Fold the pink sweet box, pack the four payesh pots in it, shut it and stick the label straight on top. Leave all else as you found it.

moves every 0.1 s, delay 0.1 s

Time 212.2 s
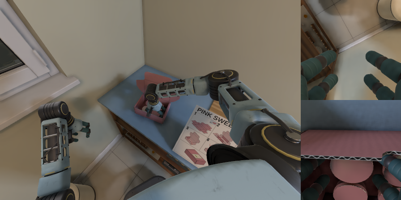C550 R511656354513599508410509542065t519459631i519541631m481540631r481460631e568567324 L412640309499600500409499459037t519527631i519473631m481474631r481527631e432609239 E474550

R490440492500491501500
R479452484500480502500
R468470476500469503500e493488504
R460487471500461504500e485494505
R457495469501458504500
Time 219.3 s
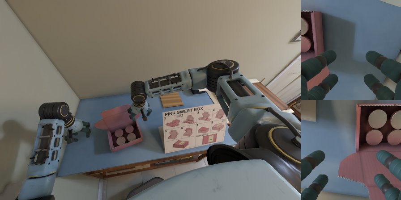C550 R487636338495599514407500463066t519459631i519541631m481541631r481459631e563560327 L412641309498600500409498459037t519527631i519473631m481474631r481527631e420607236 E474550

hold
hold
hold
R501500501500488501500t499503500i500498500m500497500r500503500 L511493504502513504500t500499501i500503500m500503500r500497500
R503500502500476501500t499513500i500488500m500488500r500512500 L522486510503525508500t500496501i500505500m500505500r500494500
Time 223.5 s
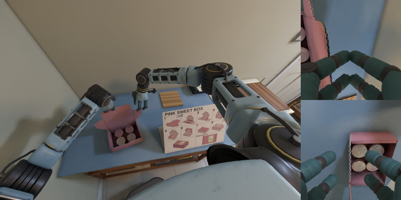C550 R484641356481598492536499407037t518473631i519526631m481527631r481474631e559562327 L443626347482586547469450581000t519505631i519492631m481493631r481505631e417591254 E474550

L509506476
L511507470i500503498
L511510469m500502499e497514483
L511514472t500498499i500502499
L510517474r500496498
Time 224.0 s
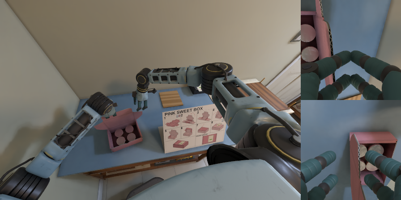C550 R484641357481598492536499407037t518473631i519526631m481527631r481474631e559563327 L446628339482586547469450581000t519506631i519494630m481494630r481506631e415595250 E474550

L508522477i500501499
L507528480
L503521489
L499501501
L497487506m500501499
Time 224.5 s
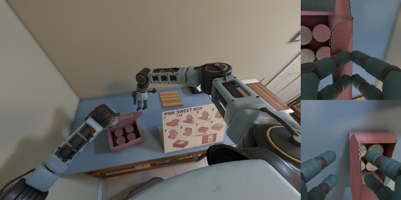C550 R484641357481598492536499407037t518473631i519526631m481527631r481474631e558563328 L450635330482587546469450581000t519506631i519493629m481494630r481507631e414599245 E474550

L498486504
hold
L500496499
hold
hold
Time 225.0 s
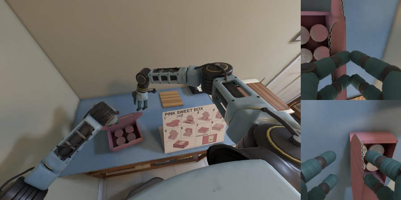C550 R484641356481598492536499407037t518473631i519526631m481527631r481474631e559562327 L449631331482587546469450581000t519506631i519493630m481493629r481506630e414598245 E474550

hold
hold
L500499498
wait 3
L496483504499500499500t500501499i500499500m500499500r500499499
L489470508497500498500t500510500i500491501m500491501r500509500
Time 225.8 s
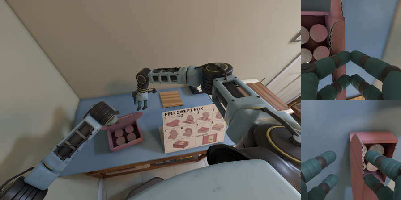C550 R484641356481598492536499407037t518473631i519526631m481527631r481474631e559562327 L449631331482587547469450581000t519506631i519493630m481493629r481506630e414598245 E474550

L474469508492501493500t500519501i500481502m500481502r500520501
L460480503487502488500t500521501i500480501m500480501r500522501
L449491498483502484500
L444497495481502482500i500493500m500493500r500508500e485487500
L444502494480502481500t500501500i500498500m500498500
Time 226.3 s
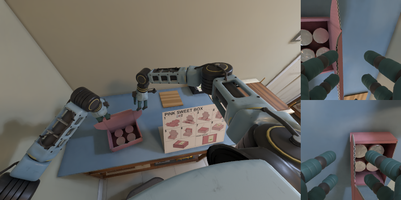C550 R484641356481598492536499407037t518473631i519526631m481527631r481474631e559562327 L438623333492593535465464587036t519527631i519474631m481474631r481525631e409592247 E474550

L446507493480502481500
L457518495483502483500r500499500
L470530496487502487500i500501500m500501500
L486542498492501492500
L498546499t500499500r500499500
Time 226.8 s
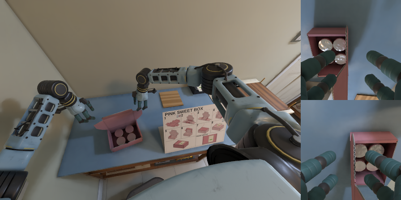C550 R484641356481598492536499407037t518473631i519526631m481527631r481474631e559562327 L419628331517598509463498593039t519528631i519472631m481472631r481528631e407587250 E474550

L503535499i500501500m500501500
hold
hold
L501502499
hold
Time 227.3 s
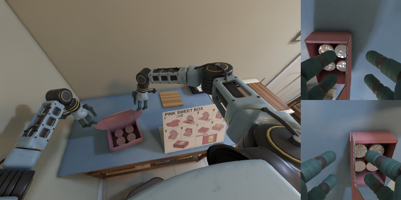C550 R484641356481598492536499407037t518473631i519526631m481527631r481474631e559562327 L419640331520598506464502593037t519527631i519473631m481473631r481527631e409589251 E474550

hold
hold
R498516495503500502500t500506500i500495500m500496500r500505500e498505499 L505515496504500502500t500494500i500505500m500505500r500495500
R495531491506499503500e496510498 L509530493507500503500
R494537490506499503500m500496500 L510536494t500494500i500505500m500505500r500494500
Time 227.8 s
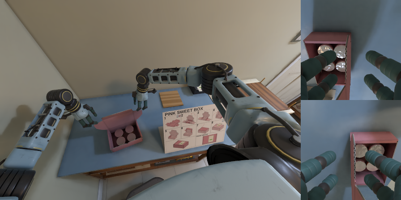C550 R484642356481598492536500407035t518474631i519526631m481526631r481474631e559563326 L419642331520598507463501593035t519526631i519474631m481474631r481526631e409590250 E474550

R494531493t500506500i500495500m500496500r500504500 L507530496504500502500t500494500i500505500m500505500r500494500
R496519496t500506500i500495500m500496500r500504500 L504519499t500494500i500505500m500505500r500495500
Rt500506500m500496500r500504500 Lt500494500i500505500m500505500r500494500
Rt500506499i500495500m500496500r500504500 L501503499t500494500i500505500m500505500r500494500
Rt500506500i500495500m500496500r500504500 Lt500494500i500505500m500505500r500494500
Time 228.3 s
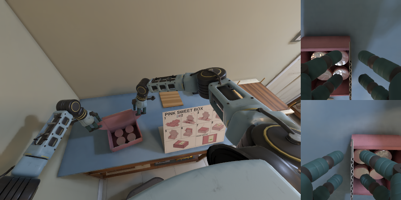C550 R482653354479598497537505407019t518483631i519519631m481521631r481480631e557567326 L422653330517598512464495593019t519517631i519481631m481481631r481519631e411594247 E474550

Rt500505500i500495500m500496500r500504500 Lt500494500i500505500m500505500r500494500
Rt500505500i500495500m500496500r500504500 Lt500494500i500505500m500505500r500494500
R500499499t500505500i500495500m500496500r500504500 Lt500494500i500505500m500505500r500494500
Rt500505500i500495500m500496500r500504500 Li500505500m500505500r500494500
Rt500504500i500495500m500501500r500504500 Li500505500m500505500r500494500
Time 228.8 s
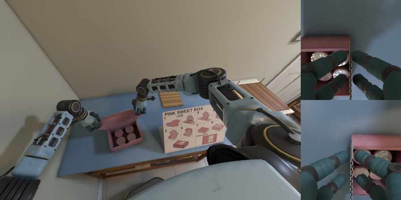C550 R482653354478598497537505407004t518492631i519512631m481515631r481486631e557567326 L422653330517598512463495593003t519507632i519488631m481488631r481510631e411594247 E474550

R500499498500502500500t500501500i500499500m500499500r500501500 L501499498500499500500t500499499i500501500m500505500
R501499496501508501500t500506496i500490495m500491496r500508496 L502500496501492500500t500495498i500506498m500505498r500494498
R502500493501516501500t500512493i500482490m500482492r500516492 L503500493502484499500t500489494i500515493m500513493r500486492
R503500489501525502500t500515491i500477487m500478489r500521489 L506500490503474499500t500483491i500523487m500522487r500478486
R503500485501533503500m500483491r500516491 L508501487503467498500i500524486m500523486r500477485
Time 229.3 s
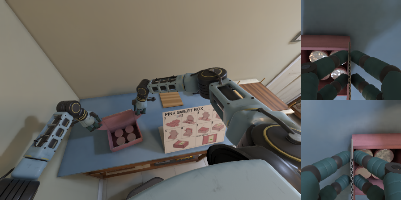C550 R482653353478598499530506405000t518494630i519509630m481509629r481494629e558567325 L422653330516598514457494590000t519505631i519491631m481491631r481506632e411596245 E474550

R502500483502538504500r500515492 L510500486504462498500t500484491i500523487r500478487
R501500482502541505500r500514492e508500499 L512501486504459498500r500479487
R498501482501542505500e503502499 L513501488504458497500
R496501483500543505500 L513501491504458496500
R494500484499543505500 L514501493503457496500
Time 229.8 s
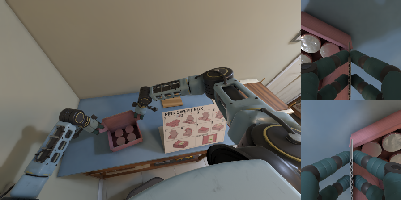C550 R483654348477596514479509403000t518495630i519508630m481508629r481495628e563567325 L425654325508596525418492556000t519505631i519492631m481492631r481505631e412603235 E474550

R492500486499543505500 L514500495503457496500
R491500488499542505500 L515500497502458496500
R490500489498541505500 L514500499502459496500e528512501
R490499491499539505500 L513499501502462496500
R490499492499536504500 L513499501502464496500
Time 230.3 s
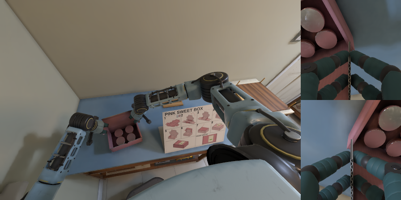C550 R480654343482595524427504432000t518495630i519508630m481508629r481494628e560571324 L430654323496595530400496500000t519505631i519492631m481492631r481505631e420608232 E474550

R491499494499531503500 L511499502502469497500
R492500494500525503500 L509500500503475498500
R497503491506517505500 L508503495508484501500
R502506486513509507500e502508497 L507506489514491504500
R506510481519503508500 L508510482520497507500
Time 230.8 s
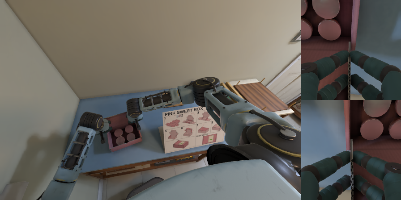C550 R477655341489595531406500467000t518495630i519508630m481508629r481494628e555576323 L434655324487595530408500460000t519504631i519492631m481492631r481505631e428611232 E474550

R508514479523501509500 L508513479523499509500
R508517478524500510500 L508516479525500510500
R508519479525500511500 L508518480526500510500
R507521480526500511500 L508519481526500510500
R507522482525500511500 L508520483526501510500
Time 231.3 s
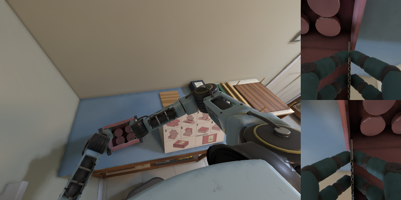C550 R479660335480579558405498470000t518495630i519508630m481509629r481495628e557582320 L437660318476579556410502457000t519505631i519492631m481491631r481505631e429616214 E474550

R506521485523500510500 L507519485524501509500
R504518487520500508500 L506517488520501508500
R503513491513500505500 L505512491514501505500
R502507495507499503500 L503506495
hold
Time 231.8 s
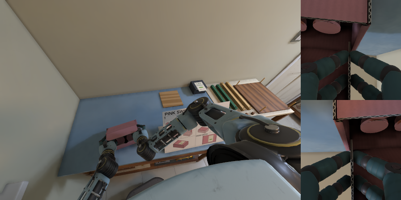C550 R481667330471555578405495469000t518495630i519508630m481508629r481495628e555593313 L439667313468555577409505459000t519504631i519492631m481492630r481505631e433616201 E474550

Lt500485492m500523487
hold
hold
R500500499501501499500t500507497i500489495m500492497r500507497
R499499498t500501500i500501500m500499500r500499500
R499499498501500498500t500498500i500502500m500502500r500498500
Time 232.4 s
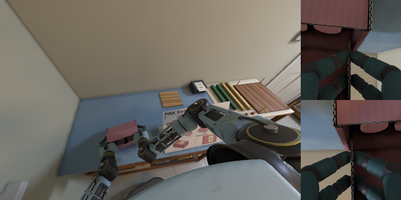C550 R481667329470553579405495468000t518495630i519508630m481508629r481494628e555594312 L439667312468553578409505459000t519505631i519492631m481492630r481505631e434616200 E474550

R500498496t500496500i500504500m500504500r500496500
R503496490t500491500i500506500m500508501r500493501e499498501
R507493482500499499500t500490500i500506500r500490501e501499501
R511490473t501491500m500504502r500491502e503500499
R515488467500501501500t501496500r500497501
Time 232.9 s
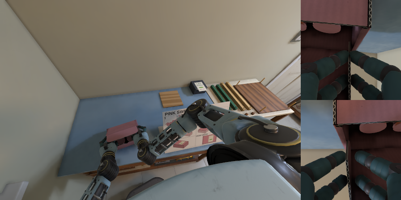C550 R482666327471553580405497468012t518485631i519514630m481515630r481487630e554594312 L439667313468553578409505459000t519505631i519492631m481492630r481505631e434616200 E474550

R528486470500509509500t501500500i500501501
R539482479499519516500t500502500
R540472496491524518500
R531460512483526516500
R518452527476525513500e535470516
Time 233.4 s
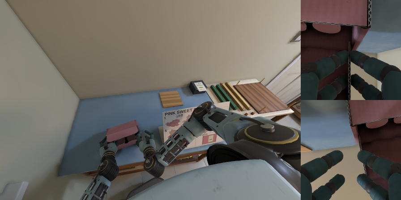C550 R493660317476553582403484482017t519483631i519516631m481516631r481484631e562596310 L439667313468553578409505459000t519505631i519492631m481492630r481505631e434616200 E474550

R505451535473525512500e526467518
R487457539473526513500m500501500e507475516
R472466540476528514500e488486513
R459478538478529514500e469497510
R451488535479530513500e456503507
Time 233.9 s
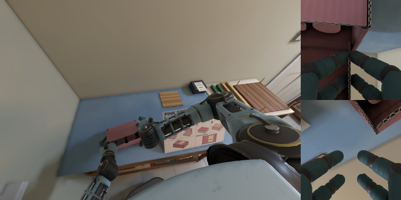C550 R494643330492576564409468527017t519483631i519516631m481517631r481484631e570585316 L439667313468554578409505459000t519505631i519492631m481492630r481505631e433616200 E474550

R447498529478530512500e448507503
R446506523476530510500e443507499
R447515515474529509500
R447522508472528508500
R449528501471526507500
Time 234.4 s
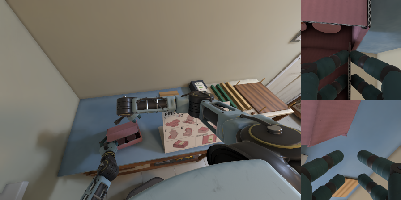C550 R476643342501591541432470567017t519483631i519516631m481517631r481484631e549588317 L439667312468554578409505459000t519505631i519492631m481492631r481505631e434616200 E474550

R453532496471524506500
R467531490478518505500
R482528485486512503500 Lt500486493m500523486
R496523483494506502500
R503519483
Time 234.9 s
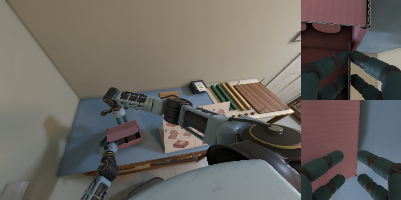C550 R457655340501600502463499593017t519483631i519516631m481517631r481484631e527588310 L440667312468554578409505459000t519505631i519492631m481492631r481505631e434616200 E474550

R505513488
hold
hold
hold
R501500499
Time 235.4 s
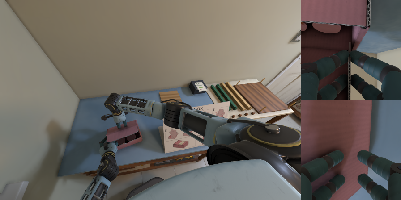C550 R457660336500600500465500594017t519483631i519516631m481517631r481484631e527591308 L439667312468554578409505459000t519505631i519492631m481492631r481505631e434616200 E474550

hold
Rt500500501
hold
R502500499
hold
Rt500499501r500499501
R502500499t499498500
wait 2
L500499499500501501500t500493497i500512494m500513494r500489494
Rt500498501 L499498499500503502500t499500500i500499500m500499500r500499500
Rr500498501 L499498498t500502500i500498500m500498500r500502500
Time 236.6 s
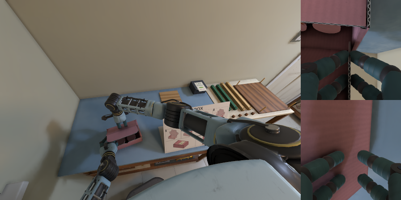C550 R457661336500600500465500594016t518484631i519516631m481517631r481484631e528591308 L439667312468554578409505459000t519505631i519492631m481492631r481505631e434616200 E474550

Rt501497501 L501497496t500504500i500496500m500496500r500504500
Rr500497501 L504495490500501501500t500511500i500491500m500492500r500511500
L508493482500501501500t500511499i500492500m500491500
Rt500497500 L511491473t500509499i500496500m500496500
L510490467t500503500r500503500
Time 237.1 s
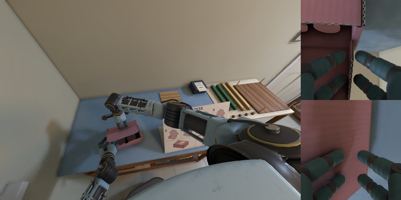C550 R457661336500600500465500594017t519483631i519516631m481517631r481484631e528591308 L440666310469553579408503462015t518515631i519484631m481484631r481514631e432615197 E474550

L496492470t500499500
Rr500497500 L479495475
L465498480
L462498482499502501500
Rt500499501 L480493483493511504500
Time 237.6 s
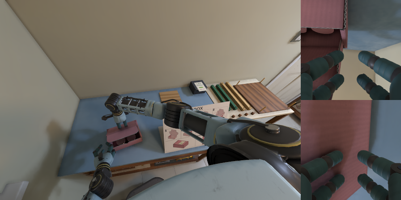C550 R457661336500600500465500594018t519482631i519516631m481517631r481483631e527591309 L436663299470553579407503463017t518517631i519483631m481483631r481516631e427612187 E474550

L503487484485521507500
L521482484480529510500
L530482485477533511500
Rr500499501 L533482486476535511500
Rt500500501 L535482488475535511500
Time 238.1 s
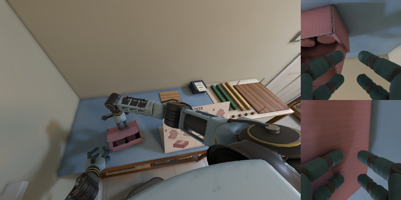C550 R457661336500600500465500594018t518482631i519516631m481517631r481482631e528591309 L436659293485566574401489490017t518517631i519483631m481483631r481516631e410603186 E474550

Rt501500500 L535482491475536511500
L536482494475536511500
Rr500499500 L536483498475536511500
Rr500499500 L536484501475536511500
Rt499500500 L535485504475536511500
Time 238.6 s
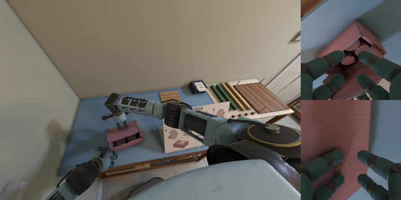C550 R457661336500600500465500594017t519483631i519516631m481517631r481483631e528591309 L450652289503586550412479542017t518517631i519483631m481483631r481516631e401600201 E474550

L535486507475536511500
L534487510475536511500
L532488513475535511500
Rr500499500 L525493518479529510500
Rr500499500 L516498521485522507500
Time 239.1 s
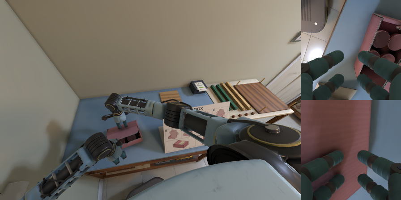C550 R457661336500600500465500594017t518483631i519516631m481517631r481483631e528591308 L463648291505599515447490584017t518517631i519483631m481483631r481516631e408603229 E474550

Rr500500501 L508500516491513504500
Rr500500501
L501500502
hold
Rr500499500
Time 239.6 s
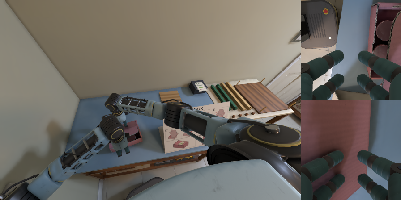C550 R457661336500600500465500594017t518483631i519516631m481517631r481484632e528591308 L467648296500600500465500594017t518517631i519483631m481483631r481516631e414601241 E474550

hold
hold
R503499496 L499503503
R504499494r500499500 L497506507
L497507507
Rr500498500 L498508505
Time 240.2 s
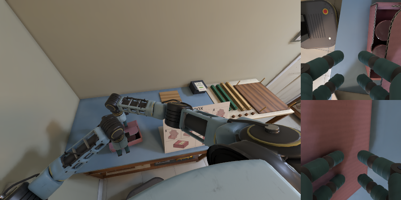C550 R458661335500600500465500594016t518484631i519516631m481517631r481484631e529592308 L467648297500600500465500594017t518517631i519483631m481483631r481516631e414600242 E474550

R502500497t501499500 L500512501
R502501497r500498500 L501517499
Rr500497500 L500523500t500503501r500503501
R501502498t500497501 L499526503502500501500t500504502r500505501
R501503497t500496501 L496526511511500505500t500505502
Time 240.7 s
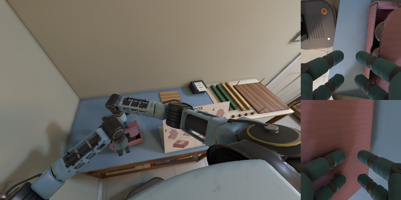C550 R458660335500600501465499594014t519486630i519516631m481517631r481485630e529592309 L466654298500600500465500594014t519513630i519483631m481483631r481513630e415601242 E474550

Rr500495502 L494524517521500508500t500506502r500507501e500506489
R502503495t500493502r500493502 L492523520527500511500r500508502e499507485
R502503495t500492503r500493503 L493522519530501511500t500507502r500509503
R502503495t500491503r500492503 L493520518530501511500t500507502r500510503
R502504495t500490503r500491503 L494516517529501510500t500508502r500511503
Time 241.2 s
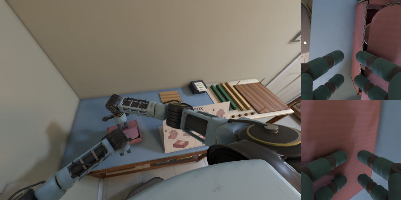C550 R458661335500600501465499594012t519488629i519516631m481517631r481487629e530592308 L464665304490596525466473590014t519514630i519483631m481483631r481512629e415604237 E474550

R502504495t499488503r500490503 L496509512521501507500t500508502r500511503
L498505505512500504500r500508502
L500501502505500502500
L500500501t500502500
Rr500497501
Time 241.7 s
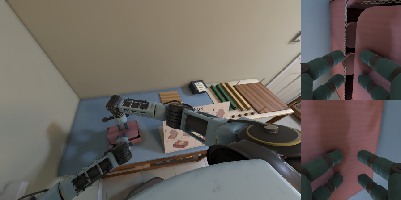C550 R459662334500600500465500594018t518482631i519516631m481517631r481481632e530593308 L462669309481585549470448580020t519519632i519483631m481483631r481518631e416606233 E474550

Rt500495502 Lt500501500
R502503498500501500500r500498501 L500503501502501501500r500505501
R503507498500503500500 L498510502504504501500t500499500
R503510497500504500500t500496501 L497515503507504502500
R503511496r500499500 L497516503508503503500
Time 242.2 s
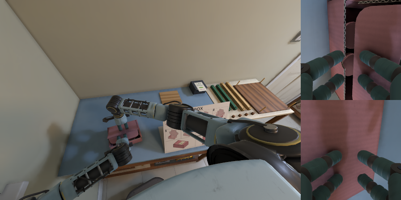C550 R459663334499600500467500594020t518481632i519516631m481517631r481480632e530593308 L462671310482583552473445579019t519518631i519483631m481483631r481518631e416606233 E474550

R503511495t500499500r500501500 L498515501508501503500
R504512494 L500513499508500503500t500501500r500505501
R503511494t500499500r500501500 L501510498507500502500r500505502
Rt500499500r500501500 L501506498505500501500t500501500
Rt500499501 Lt500501500r500505502
